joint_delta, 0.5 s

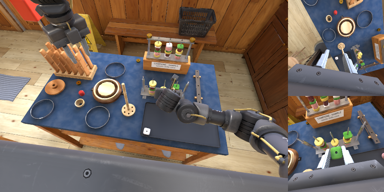R joints 44 19 -85 108 20 -92 -113, 532 -59 161, 70 -4 -71, -6 -100 0, 36. L joints 134 36 -127 118 -66 26 -142, 466 280 421, 0 0 -100, 78 -62 0, 44. Torso joints 875. Base. Head 7 58. Camera 118 8 756, 53 6 -85, 12 -99 0

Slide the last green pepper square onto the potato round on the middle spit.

R444434716388434580344494 L500500500501500500501500 B500500500 E500500
